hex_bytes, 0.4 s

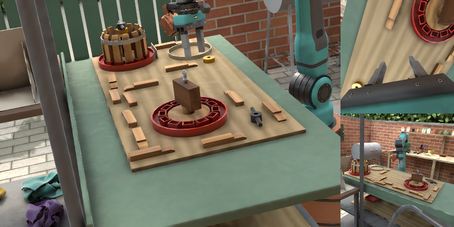R 10 570 1691, 5 98 -18, -62 -11 -77, 63. Base. Camera 711, -5 42 91, 99 12 0

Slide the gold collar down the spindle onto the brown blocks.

5CA2FE88588272B5F16E7800800800
